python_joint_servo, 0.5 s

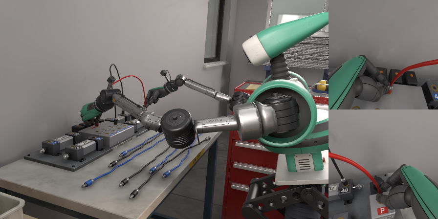R joints 76 45 -41 77 52 -58 62, 759 -278 97, 33 51 -80, 87 -50 5, 0, tips 16 39 125, 17 56 127, 6 44 70, -10 41 62, -21 40 56. L joints 89 19 -53 51 56 -49 59, 819 95 87, 22 -64 -74, -94 -35 2, 0, tips 11 -39 124, 17 -51 125, 6 -44 70, -10 -41 62, -21 -40 56. Torso joints 133. Base. Camera 77 1103 413, 38 -90 -21, -92 -39 5
right.servo_j([1.323, 0.777, -0.717, 1.348, 0.901, -1.004, 1.081])
right.gripper.move(0.000)
right.move_thumb(0.016, 0.039, 0.125)
right.move_index(0.017, 0.056, 0.127)
right.move_middle(0.006, 0.044, 0.070)
right.move_ring(-0.010, 0.041, 0.062)
right.move_little(-0.021, 0.040, 0.056)
left.servo_j([1.552, 0.335, -0.926, 0.889, 0.983, -0.856, 1.025])
left.gripper.move(0.000)
left.move_thumb(0.011, -0.039, 0.124)
left.move_index(0.017, -0.051, 0.125)
left.move_middle(0.006, -0.044, 0.070)
left.move_ring(-0.010, -0.041, 0.062)
left.move_little(-0.021, -0.040, 0.056)
torso.move(0.133)
base.move(0.000, 0.000, 0.000)

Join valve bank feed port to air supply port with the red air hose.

right.servo_j([1.330, 0.773, -0.716, 1.345, 0.903, -1.015, 1.079])
right.move_thumb(0.016, 0.054, 0.120)
right.move_index(0.019, 0.038, 0.121)
right.move_middle(0.006, 0.044, 0.069)
right.move_ring(-0.010, 0.041, 0.061)
left.servo_j([1.563, 0.328, -0.923, 0.890, 0.985, -0.862, 1.027])
left.gripper.move(0.001)
left.move_thumb(0.016, -0.047, 0.122)
left.move_index(0.018, -0.042, 0.122)
torso.move(0.134)
base.move(0.000, 0.000, -0.001)
